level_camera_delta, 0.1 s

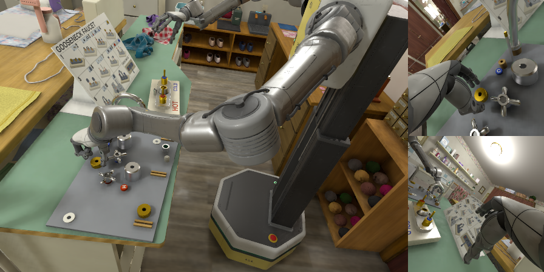R -132 448 1216, -40 79 -47, -52 -62 -59, 104, tips 9 -10 133, 25 112 135, 6 113 135, -11 113 131. L -266 600 537, 1 100 0, 90 -1 -44, 48, tips 13 -19 134, 26 -82 136, 7 -83 136, -11 -43 71. Base. Camera 1479, 8 66 75, 99 -12 0

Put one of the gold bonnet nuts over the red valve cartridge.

R500500500500500500500t500500500i500500500m500500500r500500500 L500514500500500500501t500500500i500500500r500500499 B500500500
